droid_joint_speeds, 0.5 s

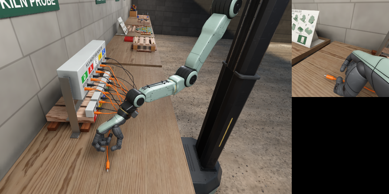R joints -38 26 66 2 -46 39, 619 485 46, -6 48 -87, 99 13 0, 9, tips 23 36 129, 23 77 131, 8 52 90, -13 48 80. Torso joints 749. Base. Camera 491 939 622, -3 -85 -53, -100 0 6

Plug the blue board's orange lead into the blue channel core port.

[-0.09, 0.18, -0.51, -0.02, 0.34, 0.04, 0.92, 0.000, 0.000, 0.000, 0.000, 0.000, 0.000, 0.000, 0.000, 0.000, 0.000, 0.000, 0.000, 0.000, 0.000, 0.000, 0.000]
